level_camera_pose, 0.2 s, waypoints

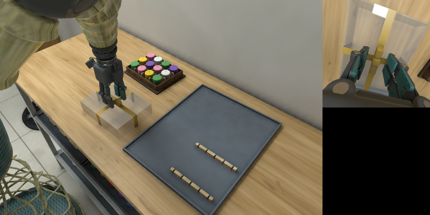R -186 597 678, -1 100 -1, 67 1 74, 45. Base. Camera 675, -2 69 72, 100 3 0
R454649420499600499567501574045 B500500500

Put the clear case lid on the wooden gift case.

R454649420499600500567501574004
